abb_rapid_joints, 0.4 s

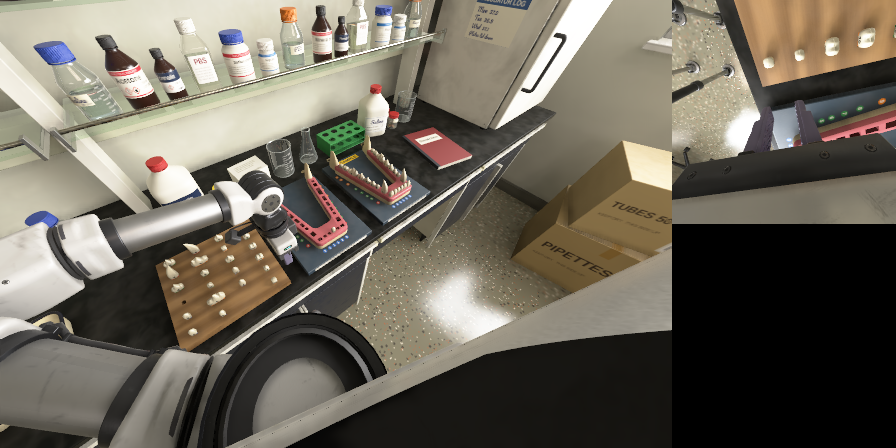R joints -70 106 93 138 81 75 5, 562 2 100, 0 -1 -100, 95 30 0, 30. Torso joints 627. Base. Camera 240 -25 611, 57 -21 -79, -34 -94 0
MoveAbsJ [-69.7,106.5,93.4,138.3,81.1,75.1,5.3], vmax, fine, tool0;
g_MoveTo 29.6;
Set_torso [627.1];
Set_base [0.0,0.0,0.0];

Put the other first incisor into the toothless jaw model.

MoveAbsJ [-94.1,106.0,92.8,141.5,81.7,75.8,26.3], vmax, fine, tool0;
Set_base [-0.1,0.1,0.0];
